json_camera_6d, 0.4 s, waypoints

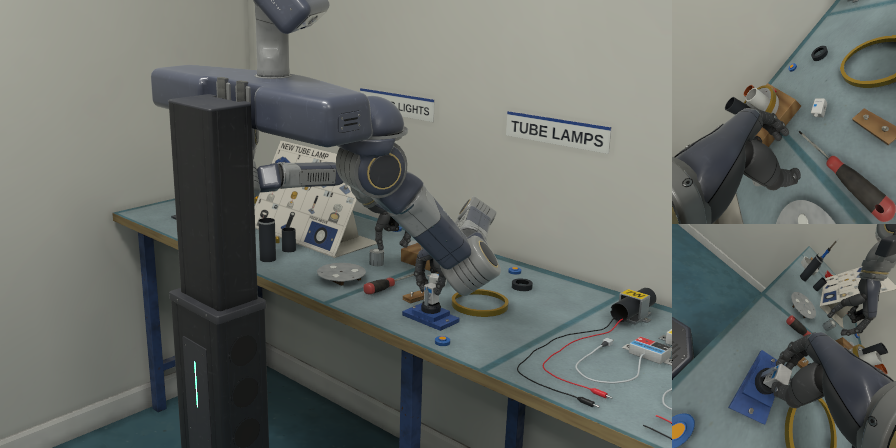R 232 154 2010, 0 95 31, -69 -22 69, 22, tips 15 28 124, 24 65 125, 6 65 125, -10 43 56, -22 42 50. L 153 54 2251, 1 95 31, -91 13 -39, 54, tips 15 -12 124, 24 -81 125, 6 -81 125, -10 -40 66, -21 -39 59. Base. Camera 858, 0 -95 -31
{"right": {"position": [0.232, 0.154, 2.010], "rotation": [-0.728, 0.216, -0.650, -0.685, -0.224, 0.693], "gripper": 0.022, "thumb": [0.015, 0.028, 0.124], "index": [0.024, 0.065, 0.125], "middle": [0.006, 0.065, 0.125], "ring": [-0.010, 0.043, 0.056], "little": [-0.022, 0.042, 0.050]}, "left": {"position": [0.153, 0.054, 2.251], "rotation": [0.408, 0.281, -0.869, -0.913, 0.132, -0.387], "gripper": 0.054, "thumb": [0.015, -0.012, 0.124], "index": [0.024, -0.081, 0.125], "middle": [0.006, -0.081, 0.125], "ring": [-0.010, -0.040, 0.066], "little": [-0.021, -0.039, 0.059]}, "base": [0.000, 0.000, 0.000]}

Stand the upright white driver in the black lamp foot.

{"right": {"position": [0.232, 0.164, 2.013], "rotation": [-0.729, 0.216, -0.650, -0.685, -0.223, 0.694], "gripper": 0.007, "thumb": [0.019, 0.055, 0.114], "index": [0.021, 0.050, 0.120], "middle": [0.006, 0.052, 0.120], "ring": [-0.010, 0.043, 0.056], "little": [-0.022, 0.042, 0.050]}, "left": {"position": [0.154, 0.053, 2.251], "rotation": [0.408, 0.281, -0.869, -0.913, 0.132, -0.387], "gripper": 0.054, "thumb": [0.015, -0.013, 0.125], "index": [0.024, -0.082, 0.125], "middle": [0.006, -0.081, 0.125], "ring": [-0.009, -0.040, 0.066], "little": [-0.021, -0.039, 0.060]}, "base": [0.000, 0.000, 0.000]}
